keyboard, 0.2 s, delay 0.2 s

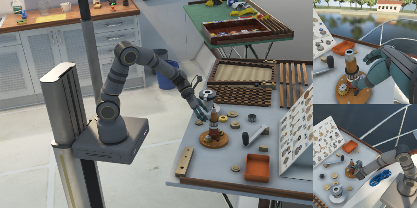R 159 866 1448, 65 74 -14, -21 0 -98, 57, tips 13 5 104, 17 74 105, 3 74 105. Base. Camera 1003, -4 48 88, 100 8 0

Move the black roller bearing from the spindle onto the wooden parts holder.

> x1
